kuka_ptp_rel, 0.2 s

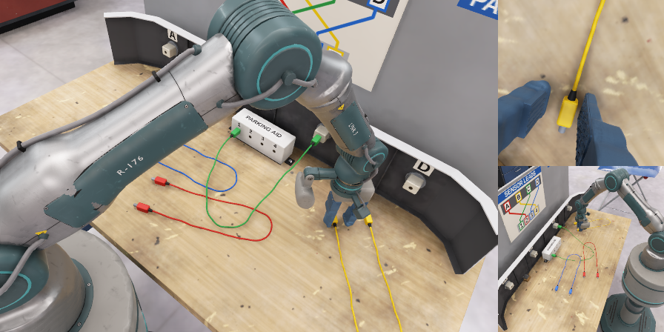R joints 25 56 86 0 37 -65, 595 -267 840, 0 -1 -100, -64 77 -1, 33. Torso joints 243. Base. Camera 27 -359 1594, 57 35 -75, 60 -80 9

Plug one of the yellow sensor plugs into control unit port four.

PTP_REL {A1 0.04, A2 0.56, A3 -0.36, A4 0.00, A5 -0.20, A6 -0.04}
